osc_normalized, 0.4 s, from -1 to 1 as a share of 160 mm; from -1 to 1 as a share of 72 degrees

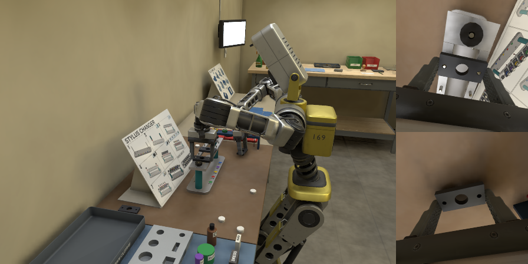R 262 -237 25, -17 3 -99, -17 -98 0, 73. L 386 128 130, 0 0 -100, 100 0 0, 73. Base. Camera 63 1332 707, 26 -90 -35, -96 -27 0

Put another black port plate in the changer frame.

[-0.002, -0.001, 0.129, 0.000, 0.000, 0.000, -0.14, 0.000, 0.000, 0.000, 0.000, 0.000, 0.000, -0.15, 0.000, 0.000, 0.000]
